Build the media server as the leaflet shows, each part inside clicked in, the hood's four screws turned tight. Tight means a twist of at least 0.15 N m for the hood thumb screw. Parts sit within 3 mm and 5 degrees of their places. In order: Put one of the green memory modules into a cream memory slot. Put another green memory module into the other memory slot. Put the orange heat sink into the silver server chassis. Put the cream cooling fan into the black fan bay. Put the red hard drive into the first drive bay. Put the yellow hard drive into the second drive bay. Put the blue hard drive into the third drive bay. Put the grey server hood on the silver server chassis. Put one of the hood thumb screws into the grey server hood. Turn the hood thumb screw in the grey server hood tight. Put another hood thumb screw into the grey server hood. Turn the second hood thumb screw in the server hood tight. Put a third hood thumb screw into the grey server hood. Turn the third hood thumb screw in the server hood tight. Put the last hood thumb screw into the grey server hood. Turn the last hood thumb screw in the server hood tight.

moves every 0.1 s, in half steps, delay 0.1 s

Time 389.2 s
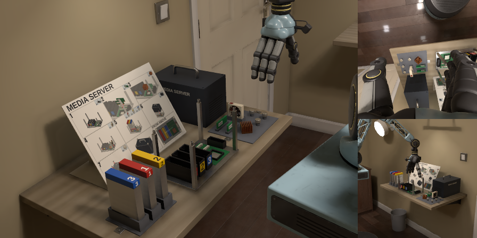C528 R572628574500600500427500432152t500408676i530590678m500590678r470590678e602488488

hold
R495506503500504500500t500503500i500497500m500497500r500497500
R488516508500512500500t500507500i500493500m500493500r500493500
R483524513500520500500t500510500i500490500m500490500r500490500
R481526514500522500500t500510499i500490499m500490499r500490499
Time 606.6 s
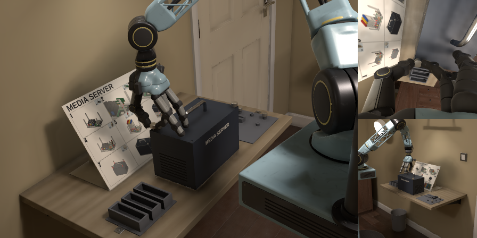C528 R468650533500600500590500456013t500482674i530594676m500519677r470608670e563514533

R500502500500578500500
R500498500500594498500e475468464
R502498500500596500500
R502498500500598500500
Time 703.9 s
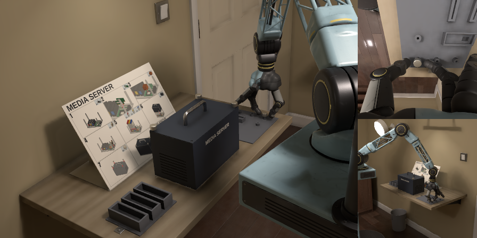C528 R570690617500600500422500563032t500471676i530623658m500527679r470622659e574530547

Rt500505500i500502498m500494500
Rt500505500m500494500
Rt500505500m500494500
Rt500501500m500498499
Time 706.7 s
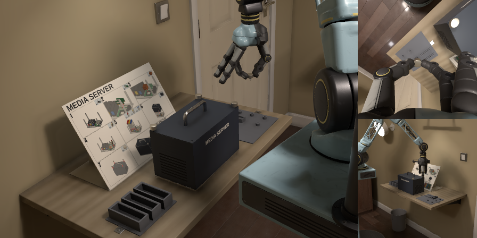C528 R550637588500600501403501474013t500481674i530609670m500518677r470609670e577491506

R441496413498422500500
R441500413500422500500
R441500413500424502500
R441498413498424502500
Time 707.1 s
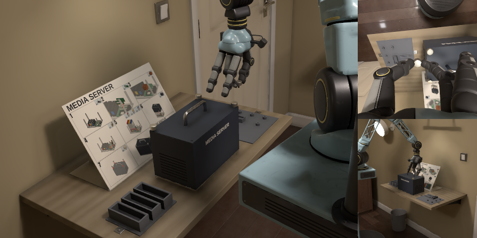C528 R538636571501600500429501429013t500481674i530609670m500518677r470609670e577486497

R443498416498422502500
R441500415498422502500
R443500414500424500500
R441500413500424500500
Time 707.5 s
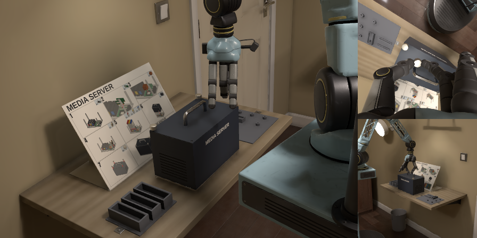C528 R524636550500600500488500401013t500481674i530609670m500518677r470609670e576483491

R441500413498422502500
R443500416498422502500
R443498416498424502500
R441500413498424502500
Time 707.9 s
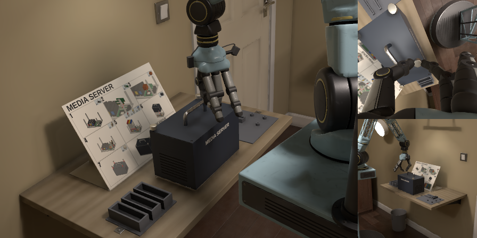C528 R511636532500600501546500411013t500481674i530609670m500518677r470609670e574481486

R445508416498426502500e493508515
R451518426500434502500e500520545
R469528456500460502500e503528562
R489536485498486502500e494526554
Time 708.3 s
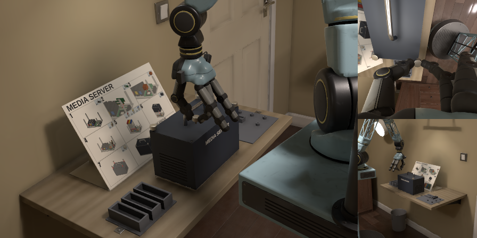C528 R499638514500600501586500449013t500481674i530609670m500518677r470609670e572483490

R498534498e490518537
R500522500t500536480i500499501m500444459r500499501e491512521
R502510500
hold
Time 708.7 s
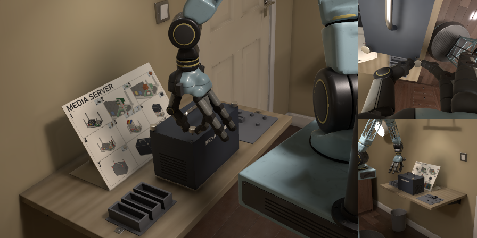C528 R497644512500600500589500454013t500481674i530609670m500518677r470609670e570487498

R500500500
hold
hold
R496508499
R492516498
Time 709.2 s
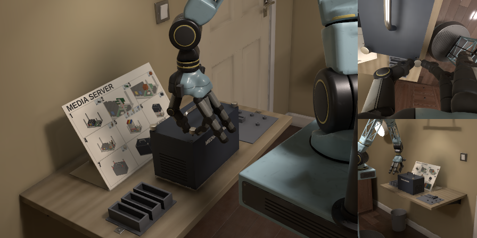C528 R497645512500600500589500454013t500481674i530606672m500518677r470606672e570487499

R494518499
R498514500
R500512500
R500512500
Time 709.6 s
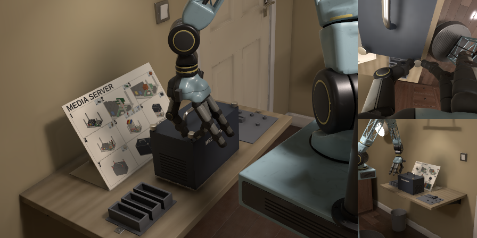C528 R496648512500600500589500454013t500481674i530606672m500518677r470606672e567489501

hold
hold
hold
R502502500
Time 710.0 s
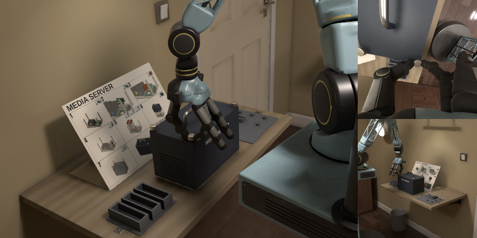C528 R496650512500600499589500454014t500480675i530606672m500517677r470606672e566489503

R502504500
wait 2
R500504500500542500500
R500504500500586500500
R500504500502602500500
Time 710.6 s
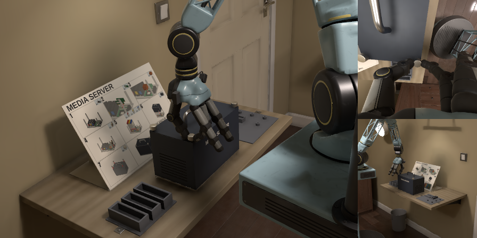C528 R496650512500600499577499436013t500480675i530606672m500518677r470606672e565489501

R500504500500604500500
R500504500500604500500
R500504500500604498500
R500504500500602498500
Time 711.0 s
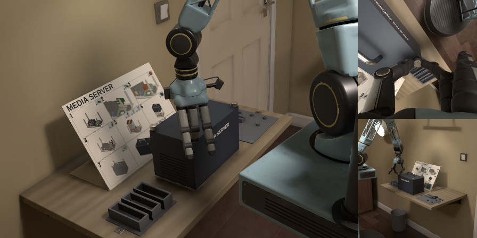C528 R496650512500600500510500401013t500480675i530606672m500517677r470606672e558486493

R502504500500602500500
R502504500502602500500
R502504500502600498500
R502504500500598498500
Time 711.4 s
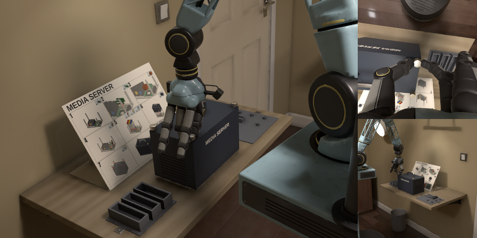C528 R496650512500600500438500421013t500480675i530606672m500517677r470606672e553484486

R502504500500598500500
R502504500500598500500
R502504500500598498500
R502504500500598498500
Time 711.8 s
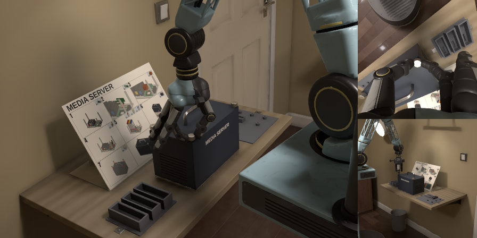C528 R496650512499600500403499474013t500480675i530606672m500518677r470606672e549483481

R502504500500598498500
R502504500500598498500
R502504500500598498500
R502504500500576498500
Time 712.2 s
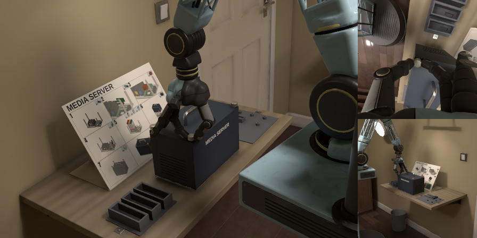C528 R496650512499600500416500554014t500480675i530606672m500518677r470606672e545482476

R500502500500538498500
R500500500
R502498500
R502496500
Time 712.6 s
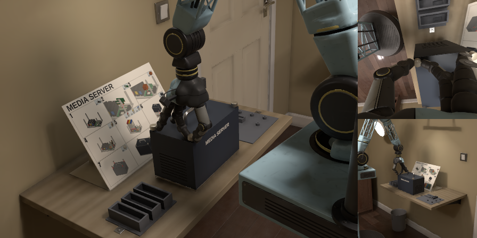C528 R496650512500600500432500573014t500480675i530606672m500518677r470606672e542482473

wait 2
R500496500498498500500t500520492i500501499m500468484r500501499
R500494500t500500499i500501500m500499500r500501500
Rt500499500m500500501
R500498500500502500500i500502499m500500499r500501499
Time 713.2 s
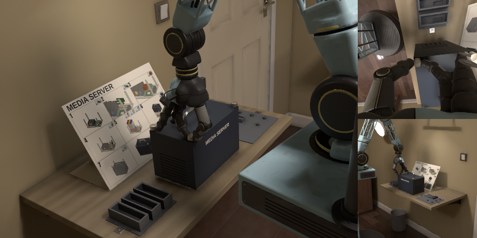C528 R496650512500600500431500573015t500479675i530604673m500518678r470605672e543482473

R500506500t500500499m500500499
R500512500i500499501
R500510500t500496500i500501500m500504500r500502499
Rt500493500i500509493m500507500r500510493
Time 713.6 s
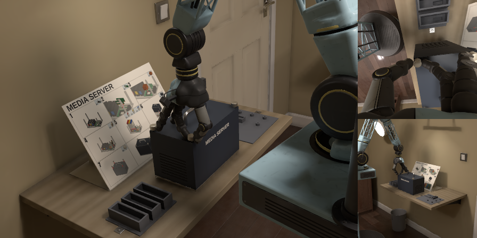C528 R496650512500600500432500573019t500477675i530606671m500520677r470606672e542482474

Rt500492501i500512491m500509501r500513490
Rt500496501i500510493m500510502r500511492
R500502500t500499501i500508494m500510503r500510492
R500494500500494500500i500511491m500510503r500507494
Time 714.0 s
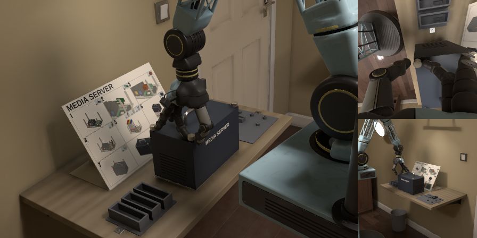C528 R496651512500600500432500573028t500471675i530613667m500523676r470617663e542483474

R498488502500482500500i500509492m500509503r500504496
R500490500500450500500m500503501r500504496
R500496500500420500500m500497500
R500500500500408500500m500495499r500503497
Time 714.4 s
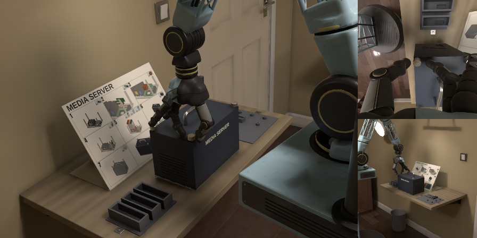C528 R496649512500600500420500560037t500471676i530623659m500532679r470620661e544482474

R500500500500406500500i500501499r500503497
R500500500500406500500
R500500500500406500500r500503497
R500500500498406500500m500499500
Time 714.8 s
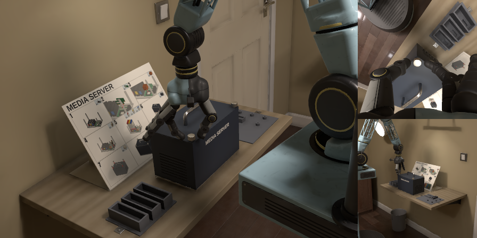C528 R496649512500600500400500492033t500471676i530624657m500527678r470619662e548482478

R500500500498406500500r500503497
R500500500500406502500r500503497
R500500500500404502500r500503497
R500500498500402500500r500503497
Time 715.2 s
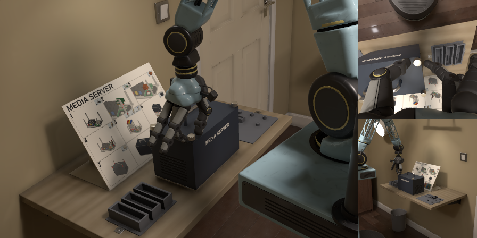C528 R496649512500600500430500428032t500471676i530625657m500527678r470617663e552483483

R500500500500402500500r500504496
R500500500500402500500
R500500500500402502500r500506495
R500500500500402502500
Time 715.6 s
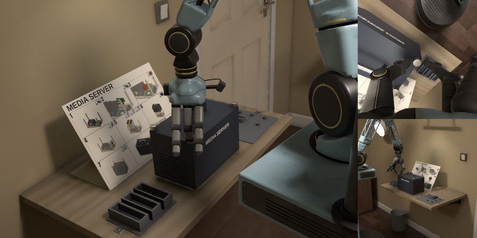C528 R496649512500600500498500400032t500471676i530625657m500527678r470615665e556484489

R500500500500402500500
R500500500500400500500r500505496
R500500500500402502500r500505496
R502498500500404502500r500505496
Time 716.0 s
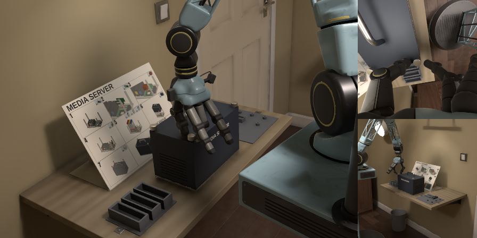C528 R496649512500600500567500426032t500471676i530625657m500527678r470618662e562487496

R502500500500432500500r500504496
R498500500500472500500r500503497
hold
hold
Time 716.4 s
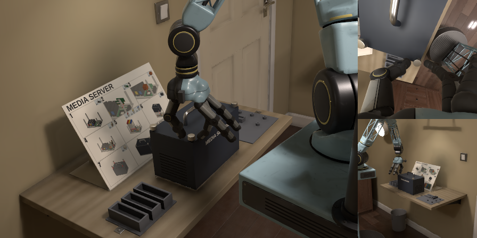C528 R496649512500600500595500467032t500471676i530625657m500527678r470623658e567489502

R502502500500500500500t500501500m500499500
R502504502500498500500t500504500m500496500e507508514
Rt500505500m500495500e510510519
R500502502500502500500t500505500m500495500e511508517
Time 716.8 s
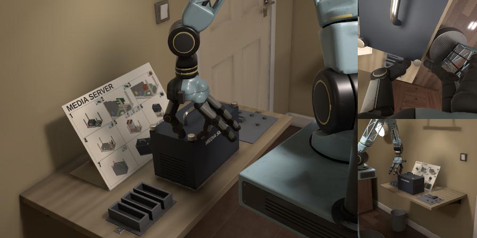C528 R496649512500600500595500468030t500472676i530625657m500526678r470624657e568490503

Rt500505500m500495500e509508514
R500500500500498500500t500505500m500495500
R502500500500500500500t500505500m500499500e512506513
R500500498500508500500t500501500m500499500e510506512
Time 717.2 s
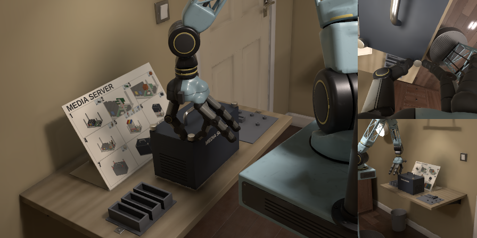C528 R496649512500600500595500468019t500478676i530625657m500521678r470624657e569491506

R500502500500526500500t500506498i500498502m500490497r500498502e498498500
R500502500500544500500t500511496i500493506m500481493r500493506
R500502500500568500500t500515493m500476489
R500504500500590500500i500492506m500477490r500492506
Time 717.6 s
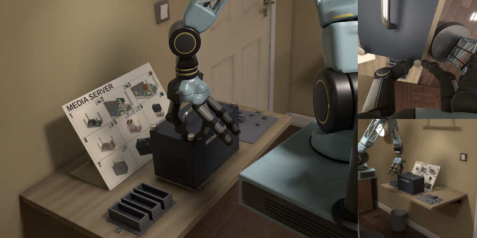C528 R496650512500600500587500451017t500479676i530623659m500519678r470623659e569491506

R500504498500598500500t500516494i500492506m500476490r500492506
R500502500500600500500i500492506r500492506
R500502500500600498500i500492505r500492505
R500502500500600498500i500492505r500492505
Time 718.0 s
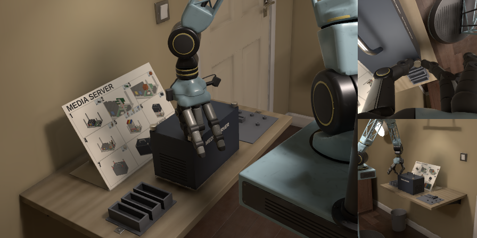C528 R496650512500600500543500409015t500479675i530614665m500518678r470614665e562487497

R500502500500600500500i500492505r500492505
R500504500500600500500i500492505r500492505
R500504500500600500500i500492505r500492504
R500504500500600498500
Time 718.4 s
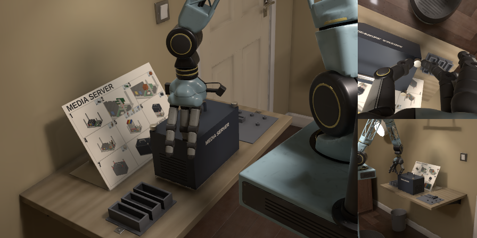C528 R496650512500600500459500409015t500480675i530604672m500518678r470603672e556485490

R500504500498600498500
R500504500500600500500t500515494r500496502
R500504500500598500500
R500504500500596500500
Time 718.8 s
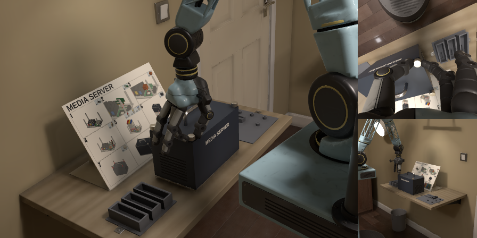C528 R496650512500600500407500462015t500480675i530598675m500518678r470597675e551483483

R500504500500594498500
R500504500500594498500
R502504500500594500500
R502504500500594500500
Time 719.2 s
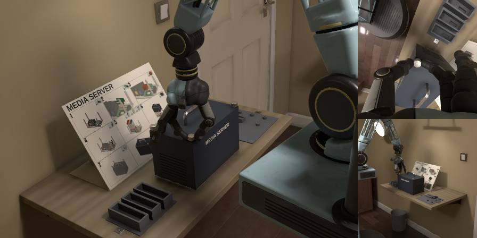C528 R496650512500600500406500533015t500480675i530598675m500518678r470595677e547483478

R502504500500566498500
R502504502500528498500
hold
hold
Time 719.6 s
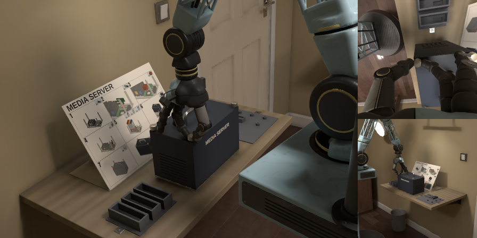C528 R496650512500600500432500574015t500480675i530598675m500518678r470595677e544482475

R502500500t500510496m500484494
R502496500498496500500t500502499m500496499
R502496502498490500500t500499500m500501500
R502496502500480500500
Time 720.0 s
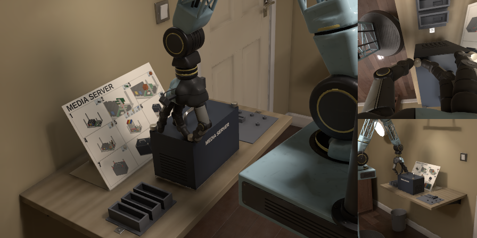C528 R496649512500600500431500573017t500479676i530598675m500519678r470595677e544482475

R500496500500452500500t500499500
R500498500500420500500m500500499
R500500500500406500500t500497500m500503500
R500500500500404500500t500493500i500511494m500507500r500512493
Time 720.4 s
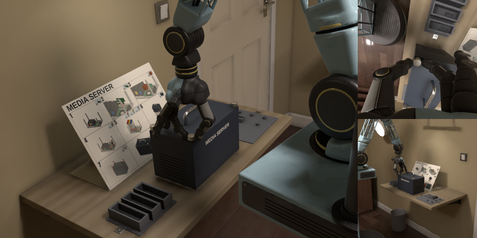C528 R496649512500600500407500536020t500477676i530598675m500521678r470595677e547482477

R500500500500406500500i500518488r500519490
R500500500500406502500t500496500i500519487m500504500r500524485
R500500500498404502500i500516488m500501500r500517488
R502500500500404500500i500511492r500507494
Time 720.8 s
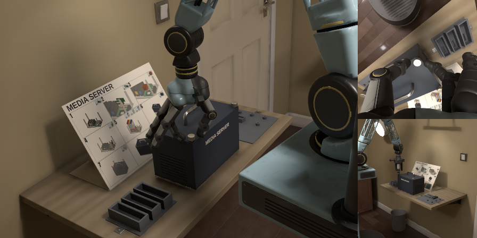C528 R496649512500600500406500465032t500471676i530615664m500527678r470616665e551483481

R500500500500404500500
R500500498500404500500i500503498
R500500500500402500500
R500500500500400500500
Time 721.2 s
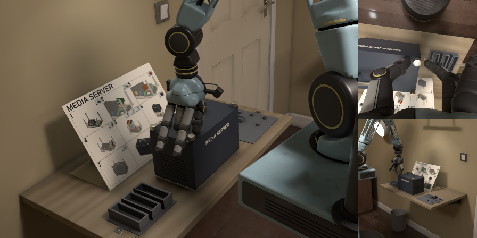C528 R496649512500600500454500411032t500471676i530623659m500527678r470616665e555484487

R500500500500402502500r500505496e530512539
R500500500500402502500i500501499
R502500502500400500500r500506495
R500500500500400500500r500505496
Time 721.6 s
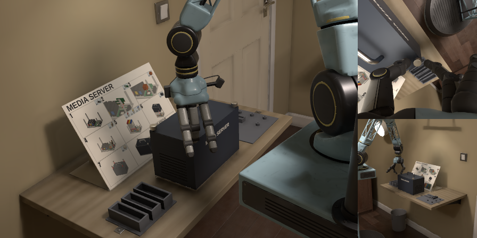C528 R496649512500600500519500402032t500471676i530624657m500527678r470618663e561486494

R498500500500402502500r500505496
R500500500500402502500r500505496
R500500500500402500500
R500500500500432500500
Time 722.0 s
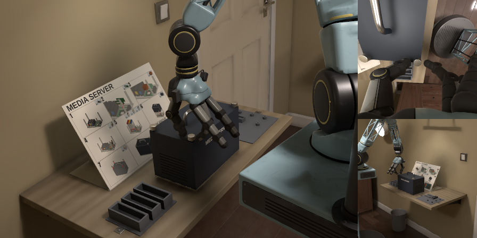C528 R496649512500600500587500450032t500471676i530625657m500527678r470623658e568490503

R500500500500472500500
hold
hold
R500502500500500500500t500501500m500499500
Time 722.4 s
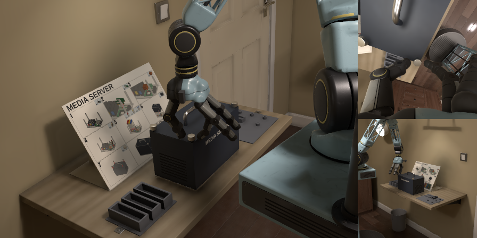C528 R496649512500600500595500470032t500471676i530625657m500527678r470625657e571492507

R500504500t500504500m500496500
Rt500505500m500495500
Rt500505500m500495500
Rt500505500m500495500
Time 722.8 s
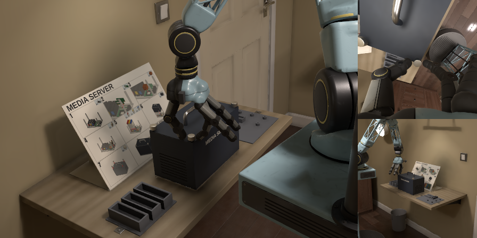C528 R496649512500600500596500470025t500475676i530625657m500523678r470625657e570492508

Rt500505500m500495500
R500500500500502500500t500505500m500495500
R500502500500508500500t500501499m500498499
R500502500500524500500t500506498i500497503m500490496r500497502
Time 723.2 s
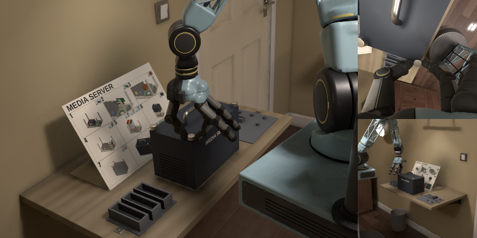C528 R496649512500600500595500470018t500478676i530625657m500520679r470625657e570492508

R500502500500544500500t500511495i500493506m500481492r500493506
R500502500500570500500t500515494i500493506m500476490r500493506
R500504500500590500500i500492506r500492506
R500504500500598500500i500492506r500492506
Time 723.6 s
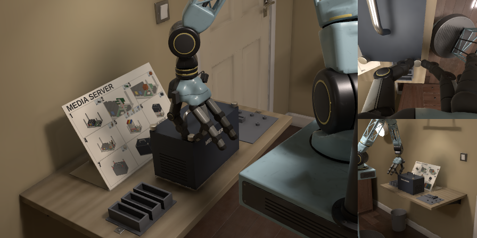C528 R496650512500600500574500433015t500480675i530619662m500518678r470618662e567490504

R500504500500600500500i500492506r500492506
R500504500500602498500i500492505r500492505
R500504500500602498500i500492505r500492505
R500504500500600500500i500492505r500492505
